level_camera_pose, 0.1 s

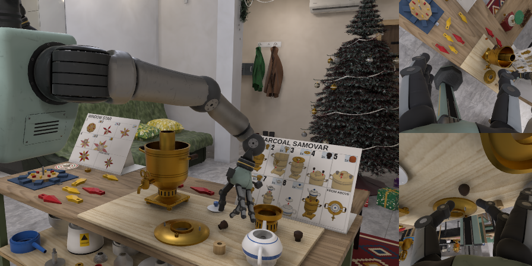R 100 459 1072, -37 89 -25, 53 -2 -85, 41, tips 0 -31 145, 23 100 131, 0 28 147, -23 103 129. L -561 6 1260, 29 90 32, 95 -30 -1, 126, tips 0 76 145, 23 -74 147, 0 -74 147, -23 -74 147. Base. Camera 536, 0 19 98, 100 -1 0
R525615518463589475553498415041t500500500i500500500m500500500r500500500 L360502565529590532595470499126t500500500i500500500m500500500r500500500 B500500500

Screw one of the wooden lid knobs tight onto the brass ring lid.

Ri500503497
